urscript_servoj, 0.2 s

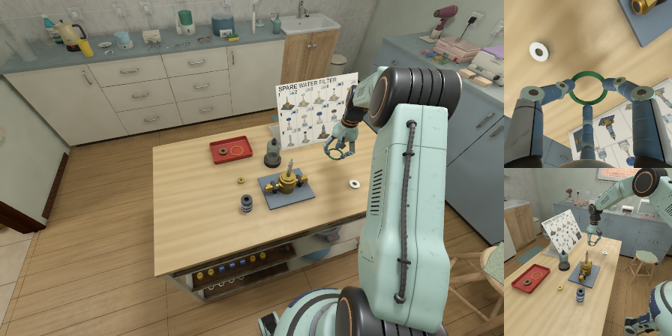R joints 32 48 74 3 52 -53, 518 -327 920, 1 -1 -100, 94 33 1, 49, tips 0 -31 146, 29 17 146, -28 16 147. Torso joints 306. Base. Camera 43 187 1553, 60 -19 -77, -30 -96 0
servoj([0.5517, 0.8428, 1.2912, 0.0574, 0.9089, -0.9242])
rq_move(167)
set_thumb([0.000, -0.031, 0.146])
set_index([0.029, 0.017, 0.146])
set_middle([-0.028, 0.016, 0.147])
set_torso([0.306])
set_base([0.000, 0.000, 0.0000])

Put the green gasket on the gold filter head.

servoj([0.4997, 0.7262, 1.4093, 0.0494, 0.9130, -0.9200])
rq_move(194)
set_thumb([0.000, -0.022, 0.143])
set_index([0.016, 0.009, 0.141])
set_middle([-0.016, 0.009, 0.142])
set_base([0.000, 0.000, 0.0001])
